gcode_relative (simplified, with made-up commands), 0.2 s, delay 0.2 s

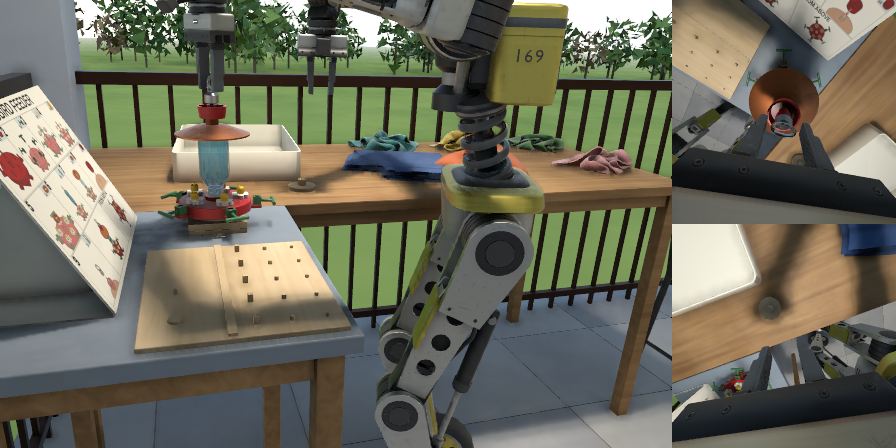R 323 -240 1050, 0 0 -100, -98 -21 0, 36. L 490 56 1077, 0 0 -100, 69 -73 0, 45. Base. Camera 157 1058 1163, 9 -94 -32, -99 -10 3

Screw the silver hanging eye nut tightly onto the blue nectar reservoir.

T2 G91 G1 X0.0 Y0.0 Z0.0 A0.0 B-0.1 C24.0 S45.4
